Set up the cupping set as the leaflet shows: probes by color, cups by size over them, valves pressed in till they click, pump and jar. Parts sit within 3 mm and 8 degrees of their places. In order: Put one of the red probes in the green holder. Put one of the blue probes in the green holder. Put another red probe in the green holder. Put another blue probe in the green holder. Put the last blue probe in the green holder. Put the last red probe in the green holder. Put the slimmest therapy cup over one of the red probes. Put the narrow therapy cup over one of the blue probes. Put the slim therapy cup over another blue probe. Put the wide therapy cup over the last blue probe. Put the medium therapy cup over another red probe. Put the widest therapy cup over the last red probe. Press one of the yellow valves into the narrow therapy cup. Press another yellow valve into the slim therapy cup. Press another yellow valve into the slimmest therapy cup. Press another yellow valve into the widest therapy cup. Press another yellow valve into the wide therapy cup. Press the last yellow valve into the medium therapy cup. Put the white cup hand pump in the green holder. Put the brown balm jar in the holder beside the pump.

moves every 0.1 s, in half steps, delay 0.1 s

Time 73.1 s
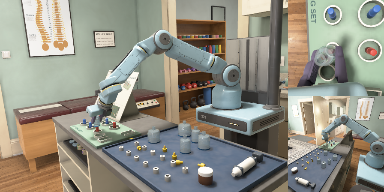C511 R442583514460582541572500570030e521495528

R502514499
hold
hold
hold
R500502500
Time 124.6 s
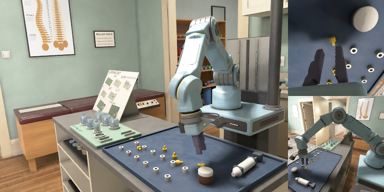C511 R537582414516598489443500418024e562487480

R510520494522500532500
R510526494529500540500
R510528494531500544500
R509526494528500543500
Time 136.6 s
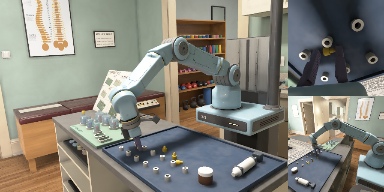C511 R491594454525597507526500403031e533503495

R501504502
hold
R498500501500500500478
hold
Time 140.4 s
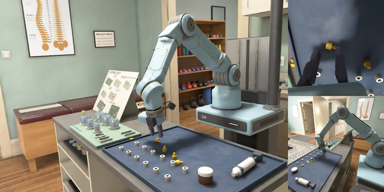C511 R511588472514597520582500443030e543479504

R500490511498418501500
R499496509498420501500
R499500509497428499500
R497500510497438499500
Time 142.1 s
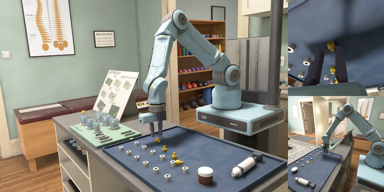C511 R511589477504600491591499541024e536474524

R499516496471502488500
R500516496484500493500
R502514495492500497500
R499508496497500499476
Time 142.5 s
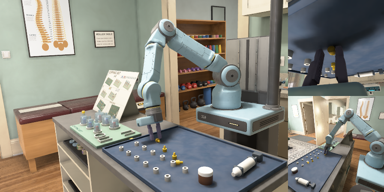C511 R510593477513595470592500540024e526482538

R497504499
hold
hold
hold
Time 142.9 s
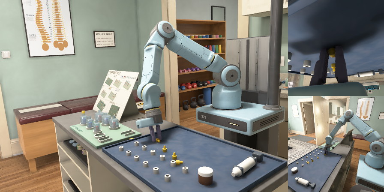C511 R510594476513594469592500540015e525483539

hold
R500496500
R493484505503500501500
R485468510510496504500
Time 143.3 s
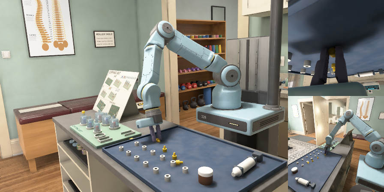C511 R510594476513594469592500540014e525483539

R465452525523490510500
R444440538535486518500
R431432547542484524500
R423428550545482527500
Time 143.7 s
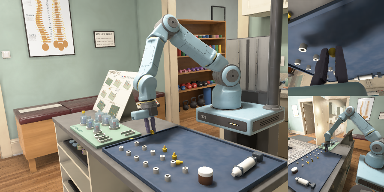C511 R500583483506599489588500547014e535472532

R417436555548482528500
R410450560547484531500
R402470563545482531500
R399484565544482534500
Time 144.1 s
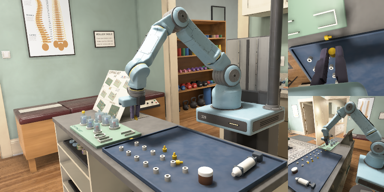C511 R485571494487598518583500556014e540469525

R398496567544482534500
R398498567543482537500
R398500567541480537500
R399500565540480540500
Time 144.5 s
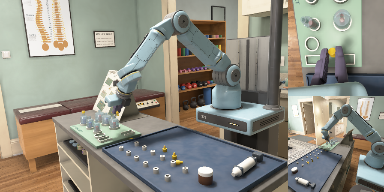C511 R463569508461581544575500566014e539475516

R399500565538482541500
R401500564536482542500
R411500557530482537500e473566470
R426502547525484531500
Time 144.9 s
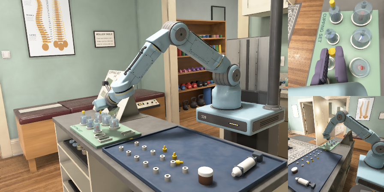C511 R442569522435551556565500576014e535487506

R449510534517490521500
R469516519510494513500
R487512510
R495506504
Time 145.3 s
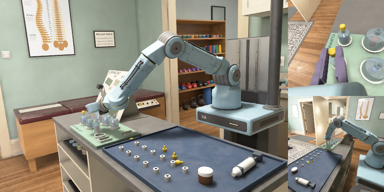C511 R430570530423531556559500581014e530499503

hold
hold
R499504498
R499506496
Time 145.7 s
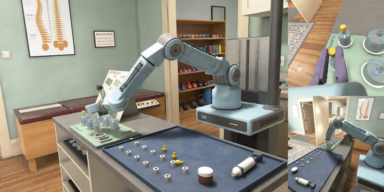C511 R429571530423531556559500581014e529500503

R499510496
R499512498
R500510500
R500510500
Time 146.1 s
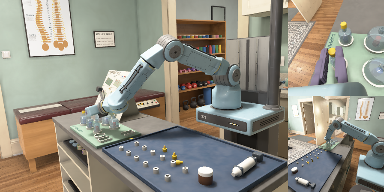C511 R429573530423531556559500581014e529501503

hold
hold
R500506500
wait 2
R498510501
R498514501
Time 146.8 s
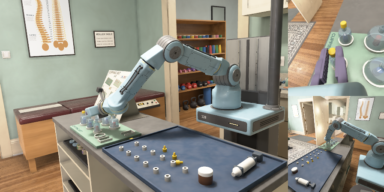C511 R429573530423531556559500581014e529502502

R498518501
R498520501
hold
hold
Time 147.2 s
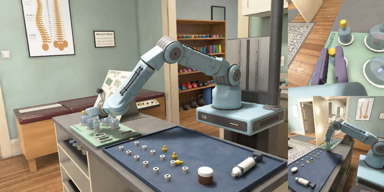C511 R429575530423530556559500581014e528503502

hold
hold
R499506503
R501502502499500498510
R501500502
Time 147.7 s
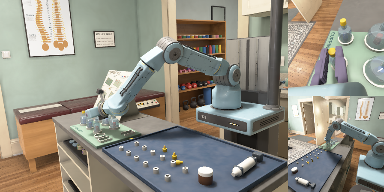C511 R429575530423531556559500581014e528503502

hold
hold
hold
R501498502
R503494503
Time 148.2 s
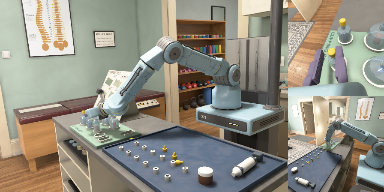C511 R429575530423531556559500581024e528503502

R512486493499498496500
R523480478495496493500
R542484455494494490500
R559494433490490485500
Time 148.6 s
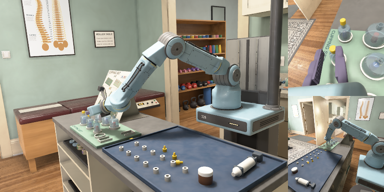C511 R434572525423536553557500582024e533496502

R573500419488488481500
R577500417487488479500
R578502415487488477500e539448501
R577502413487488477500e536452505
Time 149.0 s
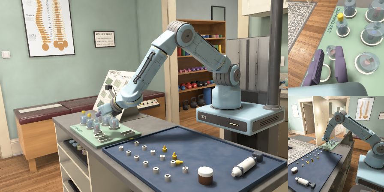C511 R448572509425550543550500587024e540487499

R578502415489488478500e533460502
R579502412490488476500
R578500415490488476500
R576500416488488477500
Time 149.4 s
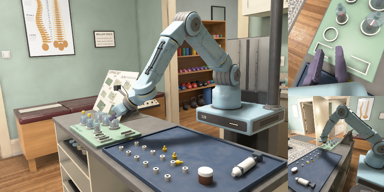C511 R467572488432567530540500592024e549476500

R577502413491490478500
R579502412491488478500
R578502415490488476500
R577500417492488475500
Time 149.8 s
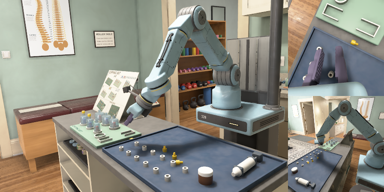C511 R484572470442579519532500595024e554472500

R575500414494488474500
R576502416495488476500
R578502415493488477500
R580502414493488477500
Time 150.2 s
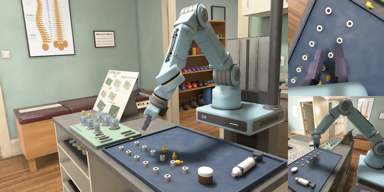C511 R501572451456589510523500597024e555472498

R577508417495488476500
R573518419497490475500
R564530429497490477500
R552540442496490480500
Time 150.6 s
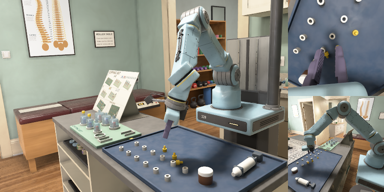C511 R517576433471596505515500599024e554478493

R536538460496492484500
R524528473498496490500
R514516486
hold
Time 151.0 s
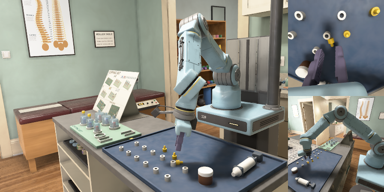C511 R523582427479598502511500599024e553484489

hold
hold
hold
R497514499498500490500
R493530499498500479500
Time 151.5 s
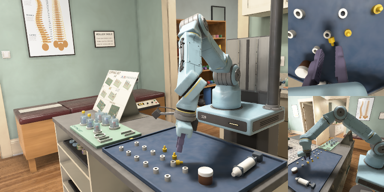C511 R523582427479598502511500599024e553484489

R488542498498500473500
R494542496498498473500
R497538497497498482500
R499532498499500492500
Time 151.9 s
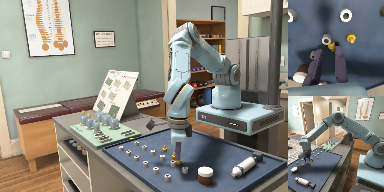C511 R521590426497600501511500599024e543493491

R499520498
R499510498500500500476
hold
hold
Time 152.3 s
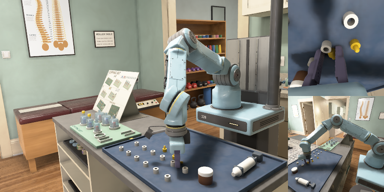C511 R521595426500600500510500599020e541497490

R500500500
hold
hold
R501498502
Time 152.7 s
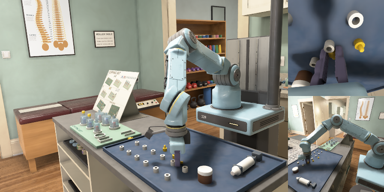C511 R521595426500600500510500599014e541497490

R500486504500504500500
R496472512500510500500
R492462533500522500500
R489458558500536500500e497446546
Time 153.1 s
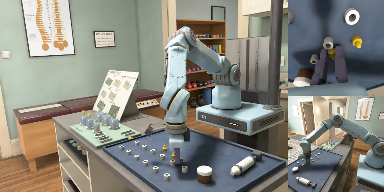C511 R521592427500600500513500599014e541495491

R486468579500544500500e495444558
R485482590500546500500
R483492597502548499500
R481498598502550499500
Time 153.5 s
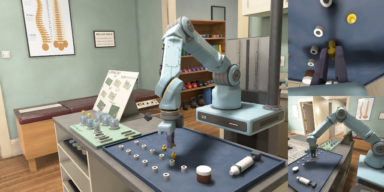C511 R518585443500600499543501590014e541483503

R482510595500548500500
R482520589500546500500
R486528572500540500500
R490534551500532500500
